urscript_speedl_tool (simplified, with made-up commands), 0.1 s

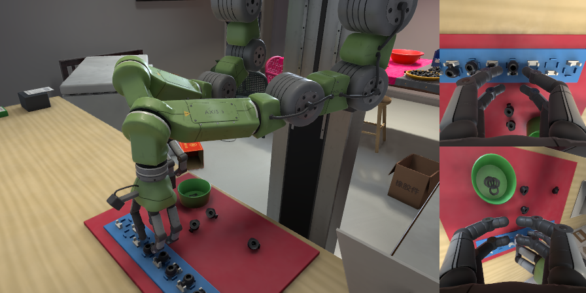R -116 399 614, 32 90 -29, 64 -44 -63, 10, tips 18 -13 131, 18 13 130, -18 13 131, -18 -13 131. L -134 460 492, -4 100 -4, -68 0 73, 32, tips 18 23 146, 18 -25 146, -18 -21 146, -18 21 146. Base. Camera 508, 0 45 89, 100 0 0

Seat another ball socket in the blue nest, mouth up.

right: speedl(in_tool([0.000, 0.000, 0.000, 0.00, 0.00, 0.00]), a=5)
right: rq_move(235)
right: set_thumb([0.000, 0.000, 0.000])
right: set_index([0.000, 0.000, 0.000])
right: set_middle([0.000, 0.000, 0.000])
right: set_ring([0.000, 0.000, 0.000])
left: speedl(in_tool([-0.115, -0.105, -0.105, -0.01, -0.06, 0.26]), a=5)
left: rq_move(194)
left: set_thumb([0.000, 0.000, 0.000])
left: set_index([0.000, 0.011, 0.000])
left: set_middle([0.000, 0.000, 0.000])
left: set_ring([0.000, 0.000, 0.000])
set_base([0.000, 0.000, 0.00])
